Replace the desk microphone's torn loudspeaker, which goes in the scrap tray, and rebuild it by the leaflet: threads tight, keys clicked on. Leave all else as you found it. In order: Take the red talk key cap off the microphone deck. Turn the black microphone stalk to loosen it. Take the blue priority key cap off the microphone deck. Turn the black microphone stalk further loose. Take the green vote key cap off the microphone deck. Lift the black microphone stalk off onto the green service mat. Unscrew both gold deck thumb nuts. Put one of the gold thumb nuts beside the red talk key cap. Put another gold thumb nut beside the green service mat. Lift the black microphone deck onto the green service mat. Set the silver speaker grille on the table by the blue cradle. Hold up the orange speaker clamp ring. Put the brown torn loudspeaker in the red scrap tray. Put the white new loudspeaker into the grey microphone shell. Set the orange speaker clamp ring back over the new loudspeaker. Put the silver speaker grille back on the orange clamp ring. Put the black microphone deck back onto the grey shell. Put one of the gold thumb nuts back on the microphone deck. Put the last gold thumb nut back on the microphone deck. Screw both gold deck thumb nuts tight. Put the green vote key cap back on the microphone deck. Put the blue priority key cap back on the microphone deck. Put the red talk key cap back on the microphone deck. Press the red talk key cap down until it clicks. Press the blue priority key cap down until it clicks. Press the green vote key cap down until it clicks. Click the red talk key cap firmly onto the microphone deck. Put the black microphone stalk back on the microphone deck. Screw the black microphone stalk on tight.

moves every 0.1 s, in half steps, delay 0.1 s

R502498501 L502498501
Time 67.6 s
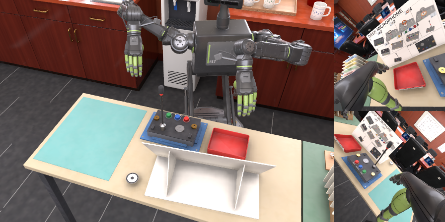C544 R468687518500600499501499400096t515488623i521606624m504606625r487607622l472604602e451665611 L571699466500600501500499600096t515512623i521394624m504394625r487393622l472396602e641673514

R502496501 L502496501
R502488501e500492500 L502488501e498490499
R502478501e500480500 L502478501e500480500
R502468501e500470500 L502470501e500470500
R502462501e500464500 L502464501e500464500
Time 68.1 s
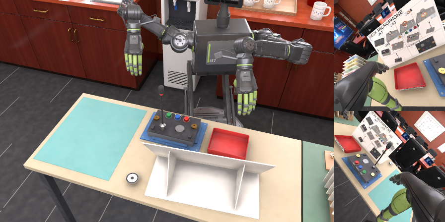C544 R468685518500600500501500400096t515488623i521606624m504606625r487607622l472604602e451663611 L571697466501600501500499600096t515512623i521394624m504394625r487393622l472396602e641671514

R502454501e501458498 L503454499e497458501
R503448499e501458498 L503448499e497454501
R503450499e499458497 L502452501e497456501
R504456502e498460499 L501458503e498460499
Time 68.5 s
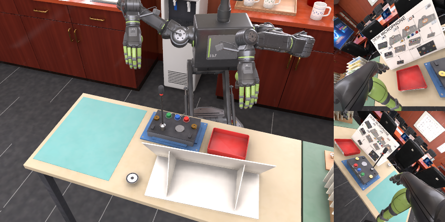C544 R468675518500600499501499400096t515488623i521606624m504606625r487607622l472604602e451654611 L571687466500600501499499600096t515512623i521394624m504394625r487393622l472396602e641661515

R504456502e500460500 L502456501e498458499
R502458501e500460500 L502458501e500458500
R502458501e500460500 L504460502e500458500
R502456501e500460500 L504458502e500460500
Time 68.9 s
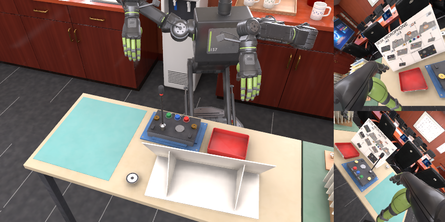C544 R468665518500600500501500400096t515488623i521606624m504606625r487607622l472604602e451645611 L571678466500600501500499600096t515512623i521394624m504394625r487393622l472396602e641652515

R502458501e500462500 L502458501e498460499
R504458502e500462500 L502456501e498460499
R504458502e500462500 L502458501e498460499
R502460501e500462500 L501460503e498460499
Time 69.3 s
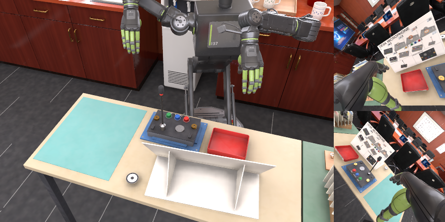C544 R468656518500600500501500400096t515488623i521606624m504606625r487607622l472604602e451636611 L571669466500600501500499600096t515512623i521394624m504394625r487393622l472396602e641643515

R502458501e500462500 L501460503e498460499
R504458502e500462500 L504460502e500462500
R503462504e499464502 L504462502e500462500
R503460504e497464501 L504460502e498462499
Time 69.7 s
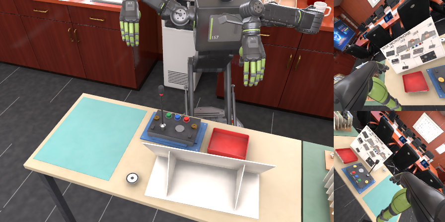C544 R468648518500600500501500400096t515488623i521606624m504606625r487607622l472604602e451627611 L571660466501600501500499600096t515512623i521394624m504394625r487393622l472396602e641635515

R502456501e498460499 L501456503e498458499
R502454501e500458500 L501456503e498456499
R502456501e500458500 L502458501e498458499
R503458504e500460500 L504458502e500460500
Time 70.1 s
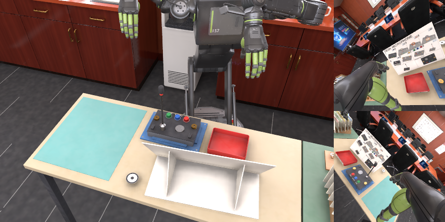C544 R468639518500600500501500400096t515488623i521606624m504606625r487607622l472604602e451618611 L571651466501600501500499600096t515512623i521394624m504394625r487393622l472396602e641625515

R503458504e499462502 L503458504e500460500
R503458504e499462502 L503458504e498460499
R503464504e497464501 L503464504e501464498
R504474502e497472501 L503474504e501472498
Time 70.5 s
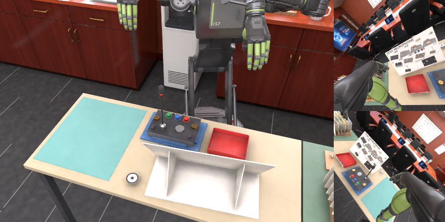C544 R468630518500600500501500400096t515488623i521606624m504606625r487607622l472604602e451609611 L571642466501600501500499600096t515512623i521394624m504394625r487393622l472396602e641617515

R504484502e497484501 L502486501e500482500
L504494502e498494499
hold
hold
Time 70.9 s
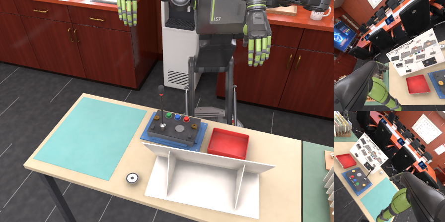C544 R468627518500600500501500400096t515488623i521606624m504606625r487607622l472604602e450605612 L571639466501600501500499600096t515512623i521394624m504394625r487393622l472396602e641613514

hold
hold
B501499498
B505492489
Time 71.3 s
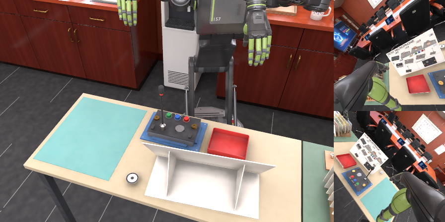C544 R468627518500600500501500400096t515488623i521606624m504606625r487607622l472604602e450605612 L571639466501600501500499600096t515512623i521394624m504394625r487393622l472396602e641613514

B512480474
B519467459
B525458448
B528452441
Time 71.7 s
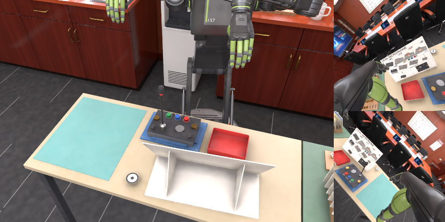C544 R453626523499600499491499400096t515488623i521606624m504606625r487607622l472604602e444605616 L550639461500600501509499600096t515512623i521394624m504394625r487393622l472396602e627613505

B528450438
R505496504 B526452440
B523459447
B518469459
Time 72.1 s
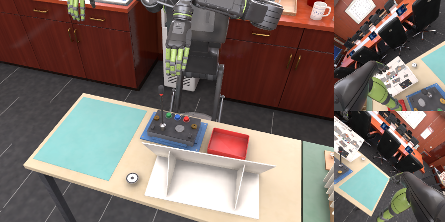C544 R420627531500600500475500403096t515488623i521606624m504606625r487607622l472604602e428605627 L506640455501600501525498597096t515512623i521394624m504394625r487393622l472396602e588613485

B512479473
hold
hold
hold
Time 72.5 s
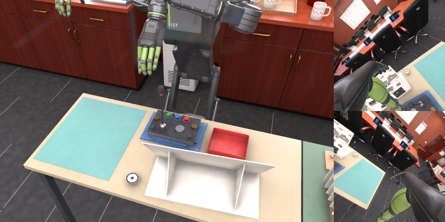C544 R406627540500600500467500406096t515488623i521606624m504606625r487607622l472604602e422605635 L485639457501600501533499594096t515512623i521394624m504394625r487393622l472396602e569613478

L502498501
hold
hold
hold
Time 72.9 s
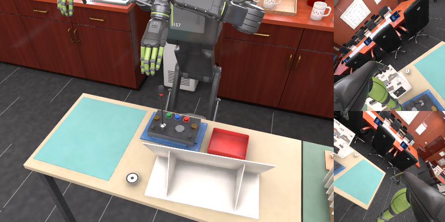C544 R407627540500600500467500406096t515488623i521606624m504606625r487607622l472604602e421605634 L486639456501600501533499594096t515512623i521394624m504394625r487393622l472396602e569613479

hold
hold
R508496502 L508498502
L501500503502500501500
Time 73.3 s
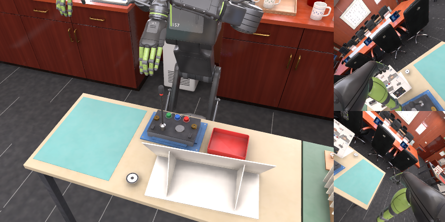C544 R407627540500600500467500406096t515488623i521606624m504606625r487607622l472604602e421605634 L486639456501600501533499594096t515512623i521394624m504394625r487393622l472396602e569613478

L495502506505500504500
L493502510507498508500
L493504514511496514500e507500499
L491506520517494519500e512500499
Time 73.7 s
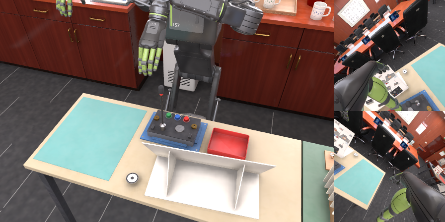C544 R406627540500600500467500406096t515488623i521606624m504606625r487607622l472604602e421605634 L484640458497600505532496595096t515512623i521394624m504394625r487393622l472396602e569614478

L488506525525492523500e512504497
L484506530529490527500e513508495
L481504535534488531500e516510494
L481500540540484532500e522510495
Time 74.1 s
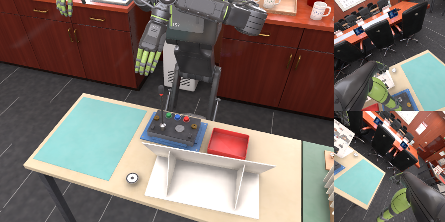C544 R407627540500600500467500406096t515488623i521606624m504606625r487607622l472604602e421605634 L480642464477595523527483595096t515512623i521394624m504394625r487393622l472396602e572614477

L479494545548482534500e522510495
L480486548554478536500e525514494
L481478549562474538500e527516495
L485470546570470535500e529516496
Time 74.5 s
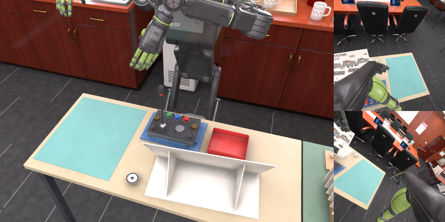C544 R407627540500600500467500406096t515488623i521606624m504606625r487607622l472604602e421605634 L474639475449571549521455587096t515512623i521394624m504394625r487393622l472396602e577617476

L488462543579468535500e533516496
L492450540586466534500e533518496
L497444530595464529500e535520497
L502438519601462526500e534520498
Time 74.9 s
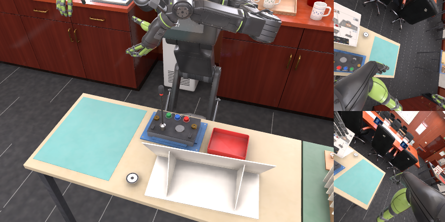C544 R407627540500600500467500406096t515488623i521606624m504606625r487607622l472604602e421605634 L469628485422519560519416550096t515512623i521394624m504394625r487393622l472396602e584620475

L511434505607462522500e538520500
L517432492616464522500e539522501
L522430477625466521500e543522503
L528428460627468521500e542520504
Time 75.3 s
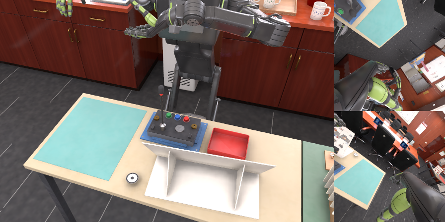C544 R407627540500600500467500406096t515488623i521606624m504606625r487607622l472604602e421605634 L470612483410465526529407477096t515512623i521394624m504394625r487393622l472396602e593624475

L532428447626470524500e539520505
L535434435617472529500e531516506
L539442421610470530500
L545458410604468529500
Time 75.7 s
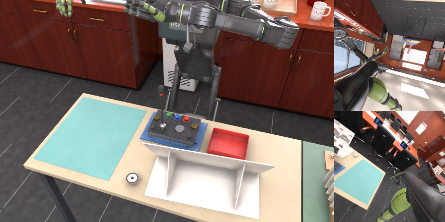C544 R407627540500600500467500406096t515488623i521606624m504606625r487607622l472604602e421605634 L476598470417453471551457425096t515512623i521394624m504394625r487393622l472396602e601627477

L548478408598466527500
L553504408595464523500e522510506
L557528416593466518500e522512506
L558554428592466511500e523512507
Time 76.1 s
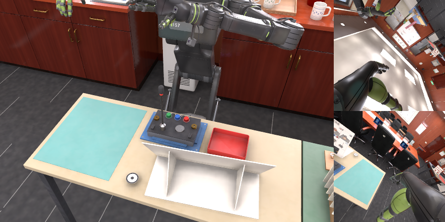C544 R407627540500600500467500406096t515488623i521606624m504606625r487607622l472604602e421605634 L488596445441488420573533440096t515512623i521394624m504394625r487393622l472396602e606629478

L560572442590466507500e519510507
L564588459588466502500e521510508
L567592474583468497500e524508509
L572592488576470494500e528508511
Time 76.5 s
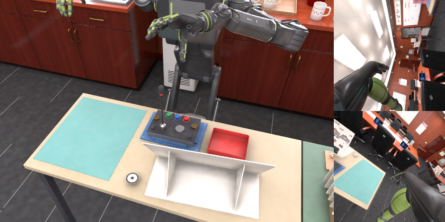C544 R407627540500600500467500406096t515488623i521606624m504606625r487607622l472604602e421605634 L502615434462543418581559494096t515512623i521394624m504394625r487393622l472396602e611632480

L579588497570472489500e527506513
L582578508561478487500e530506516
L584568515553482485500e530510516
L580554522549488486500e533510518
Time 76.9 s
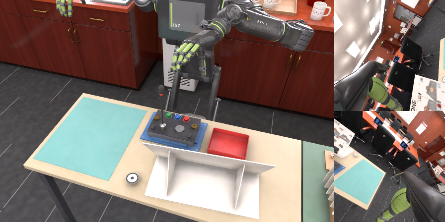C544 R407627540500600500467500406096t515488623i521606624m504606625r487607622l472604602e421606634 L519636435481581445582544536096t515512623i521394624m504394625r487393622l472396602e618634483

L576546527544492486500e531506519
L570542529539494488500e527512517
L563530534534498489500
L556524535531502490500
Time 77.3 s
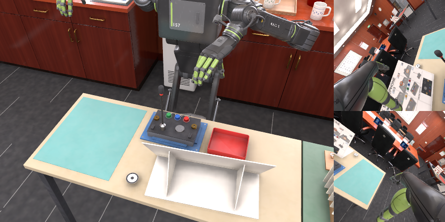C544 R407627540500600500467500406096t515488623i521606624m504606625r487607622l472604602e421605634 L536647441492596473583521552096t515512623i521394624m504394625r487393622l472396602e625636487

L548520534528502491500
L540514532523502493500
L535508530519502493500
L527506526516504494500e510510507
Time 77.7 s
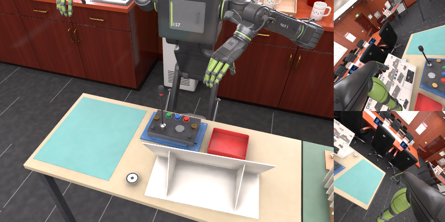C544 R407627540500600500467500406096t515488623i521606624m504606625r487607622l472604602e421605634 L546651449498600492585506553096t515512623i521394624m504394625r487393622l472396602e631637491

L522504519512504497500
L514502513509502500500
L508498506
L503498504501500498500
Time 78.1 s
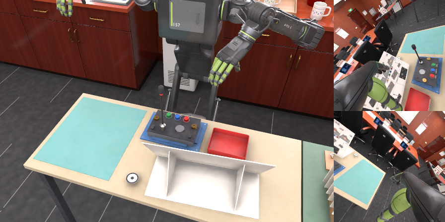C544 R407627540500600500467500406096t515488623i521606624m504606625r487607622l472604602e421605634 L550652453500600500586501551096t515512623i521394624m504394625r487393622l472396602e632638493

hold
L500498500500500500500
L502498501
hold
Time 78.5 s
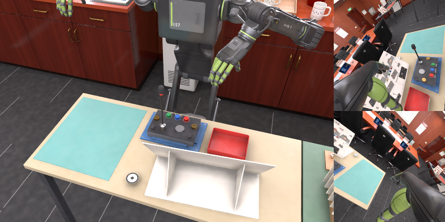C544 R407627540500600500467500406096t515488623i521606624m504606625r487607622l472604602e421605634 L550652453500600500586500551096t515512623i521394624m504394625r487393622l472396602e632638493

Lr500504501
Li501500500m501500500r500524499l501512505
Li502500500m502500500r501558481l504543504
Lr502560455l507563481
Li502500500r503539450l506551456
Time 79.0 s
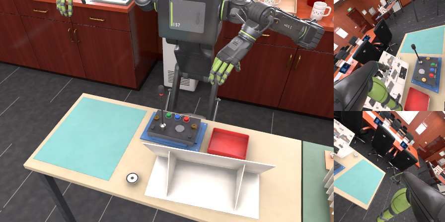C544 R407627540500600500467500406096t515488623i521606624m504606625r487607622l472604602e421605634 L550652453500600500586500551096t515512623i522395624m505394625r487422620l473412608e632638493

Lr502511464l503523458
Ll500501475
Ll500499494
Lr500500498l501500498
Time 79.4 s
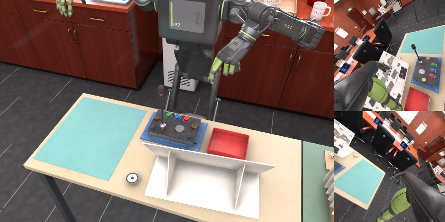C544 R407627540500600500467500406096t515488623i521606624m504606625r487607622l472604602e421605634 L550652453500600500586500551096t515512623i524395624m506394625r490460568l478462564e632638493

R497500501 Ll501500497
R494506499499500497500 Ll501500498
R491516496496498494500e478530494
R486524491494496493500e468546489 Ll500500499
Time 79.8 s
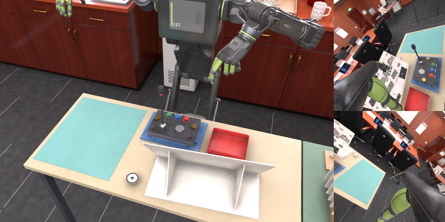C544 R406628540500600500467500406096t515488623i521606624m504606625r487607622l472604602e421606634 L550652453500600500586500551096t515512623i524395624m506394625r490460566l479461560e632638493

R483532485495496491500e464552483
R485538475495494491500e459558474
R489544466495490491500e455568465
R496548456498488490500e453568454
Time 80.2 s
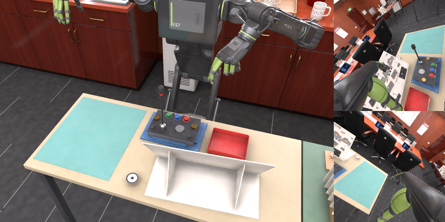C544 R403635536507600496470498405096t515488623i521606624m504606625r487607622l472604602e413617630 L550652453500600500586500551096t515512623i524395624m506394625r490460566l479461559e632638493

R506552445497486492500e455570441
R518550433498484495500e456570428 L502500501
R529546425499480497500
R540540420500478500500
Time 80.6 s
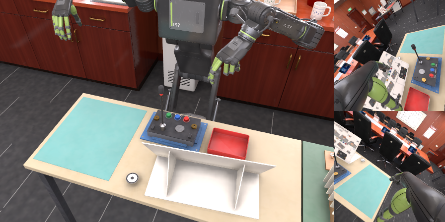C544 R404646524514599495480498402096t515488623i521606624m504606625r487607622l472604602e403633618 L550652453500600500586500551096t515512623i524395624m506394625r490460566l479461559e632638493

R550532418499478502500
R556524420499478506500e483528406
R562518425500478509500e492506410
R564508431499478511500e497504412
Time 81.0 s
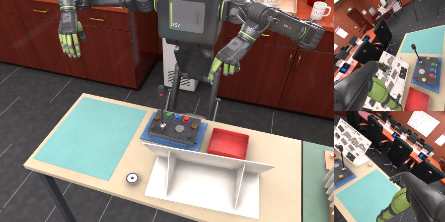C544 R412654507515599498495499400096t515488623i521606624m504606625r487607622l472604602e397643596 L550652453500600500586500551096t515512623i524395624m506394625r490460566l479461559e632638493

R561506441498480513500e504506413
R555502449498482513500e506500426
R547500461499486511500e508496437
R538498471498490510500e508494455 Le498502499
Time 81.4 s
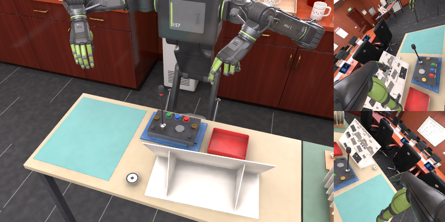C544 R426657491505600500513500401096t515488623i521606624m504606625r487607622l472604602e398644578 L550652453500600500586500551096t515512623i524395624m506394625r490460566l479461559e632638493

R526498483499492506500
R514494493498496504500
hold
R501498503
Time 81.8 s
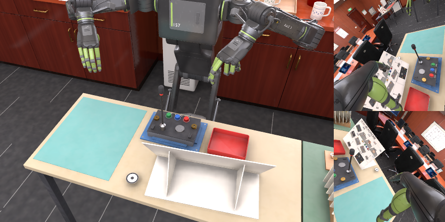C544 R432657486500600500519500402096t515488623i521606624m504606625r487607622l472604602e399643571 L550652453500600500586500551096t515512623i524395624m506394625r490460566l479461559e632638493

hold
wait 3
R500496504
hold
hold
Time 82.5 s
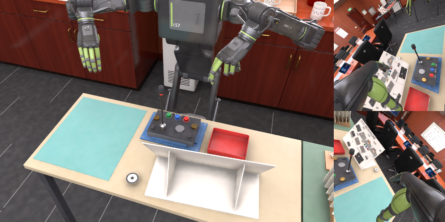C544 R432657486500600500519500402096t515488623i521606624m504606625r487607622l472604602e399643571 L550652453500600500586500551096t515512623i524395624m506394625r490460566l479461559e632638493

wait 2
Ri501500500r500495501
Rm501500500r500472499l501485506
Ri502500500m502500500r501440477l505454502
Rr502441452l507437478
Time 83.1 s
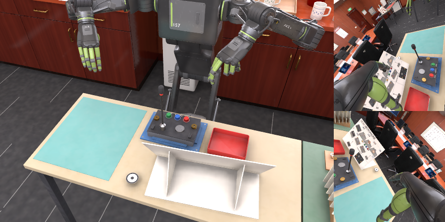C544 R432657486500600500519500402096t515488623i522605624m504606625r487598623l472601604e399643571 L550652453500600500586500551096t515512623i524395624m506394625r490460566l479461559e632638493

Rr505466447l506452454
Rr503492467l504481457
Rr500500489
Rr500500498l501500496
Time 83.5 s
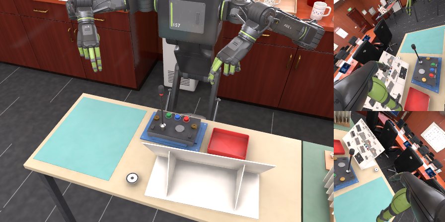C544 R432657486500600500519500402096t515488623i523606624m506606625r491540568l478538564e399643571 L550652453500600500586500551096t515512623i524395624m506394625r490460566l479461559e632638493

R506498501500504500500r499500499l501500498 L497502507
R519498498500512500500 L485510517500502500500
R537498491500526500500r500500499l500501498 L468524531t500491501i500512501m500510500
R559498484500544500500 L448542549500504500500t500488501i500515501m500512500
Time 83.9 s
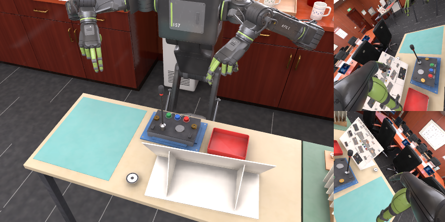C544 R434657486500600500512500401096t515488623i523606624m506606625r490540567l479539560e399643570 L548654455500600500586500551096t515512623i524395624m506394625r490460566l479461559e632639493

R580498476500560500500t500509501i501488501m500491500 L432560563500506500500t500487501i500513500m500512500
R596498470500574500500t500512501i500485501m500488500 L423576570500508500500t500488500i500511500m500512500
R608500467498582499500t500513501i500487500m500488500e572448371 L422588571500508500500t500487500i500512500m500512500e460528472
R618504465500588500500t500512500i500489500m500488500e597416371 L428598568502506501500t500488500i500512500m500512500e457536475
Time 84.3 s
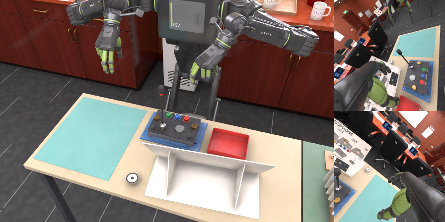C544 R453657480501600501465501406082t515497624i524593625m506597625r490540566l479539560e406640552 L532669469501600500589499547069t515496624i524413625m506410625r490460566l479461559e627643489

R619510468500590500500t500513500i500488500m500488500e622404378 L441604559502504501500t500488500i500512500m500512500e461548479
R617522469499588502500t500512500i500487500m500488500e637414397 L461610541500504500500t500489500i500511500m500512500
R607534471499582502500t500512500i500488500m500488500e643434417 L477610525t500490500i500505500m500511500
R592538473500572500500t500511500i500489500m500488500e637452439 L491608514t500492500i500504500m500505500
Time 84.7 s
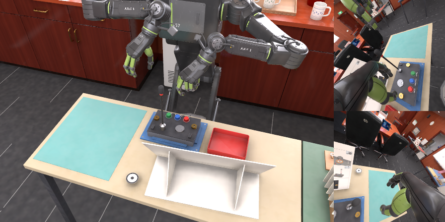C544 R478661472500600501415500448053t515512624i523578625m506582625r490540566l479539560e431621526 L521692480501600501590498543039t515481624i524428626m506426625r490460566l479461559e619652484

R574534480498558499500t500510500i500495500m500488500e616468460 L497606505499500502500t500497500i500502500m501504500
R551526486498540499500t500508500i500496500m500495500e583488475 L499598502t500501500i500501500m500501500
R529516494498524499500t500503500m500496500e550504484 L499586502t500494499i499505499m500505499r500499499
Rt500499500i500499500 L498574504t500497500i500502500m500501500r500499500
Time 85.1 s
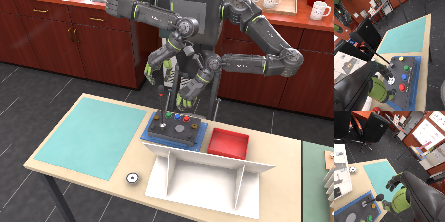C544 R493668467499600501401499484032t515523624i523570625m506570625r490540566l479539560e456614516 L521715481500600501590499543031t515477624i524431625m506431625r490460566l479461559e619664487

Rt500506499i500496499m500495499r500500499l500500499 L498560504t501490498i499505499m500504499r500499498l500499499
R498498504t500503500i500498500m500499500 L499540502t500502500i500498500m500498500r499500500l500500501
Rt500501500i501500500r499500500 L502522501l500500501
Ri500502500 L502508501r500500501l500500501
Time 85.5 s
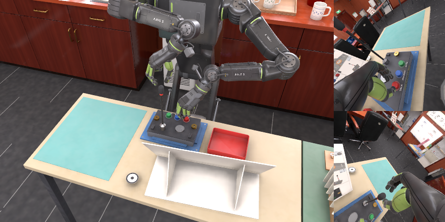C544 R494669467500600500401500487026t515527624i524567625m506567625r490540566l479539559e458614515 L520727481500600501590499543023t516472624i523433625m506433625r490460565l479461559e618670490

Ri500501500r500500501l500500501
hold
hold
hold
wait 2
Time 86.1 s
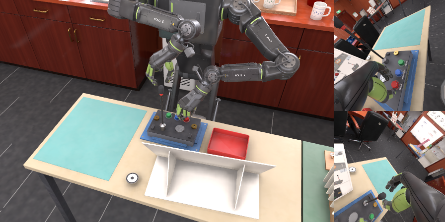C544 R494669467500600500401500486029t515525624i524569625m506568625r490540566l478539560e458614515 L520727481500600501590499544029t515475624i523431625m506431625r490459566l479461560e619671490

hold
L498498504
R496496503 L498496504
L497496505
hold
R498498504
L499498502
R498498504500502500500
R498498504500512500500 L499502502
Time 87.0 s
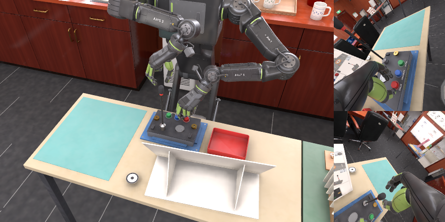C544 R494669467500600500401500486029t515525624i524569625m506568625r490540566l478539560e458614515 L520727481500600501590499544029t515475624i523431625m506431625r490459566l479461560e619671490

R499500502500524500500e520502496 L499506502
R499506502498532499500e525500494 L499514502
R499512502498534499500e525502494 L499518502
R499522502501524498500e519508493 L498516504
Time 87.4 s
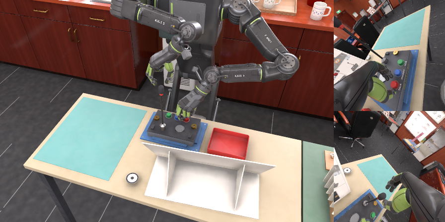C544 R494669467500600500400500502029t515525624i524569625m506568625r490540566l478539560e461614514 L520729481500600501590499544029t515475624i523431625m506431625r490459566l479461560e618671491

R499532502 L498512504t500497500i500502500m500503500
R498530504 Lt500496500i500504500m500504500
R496522505t500504500i500497500m500496500 L498502504m500504500
R498510504t500505500i500496500m500495500 Lt500496500i500504500m500504500
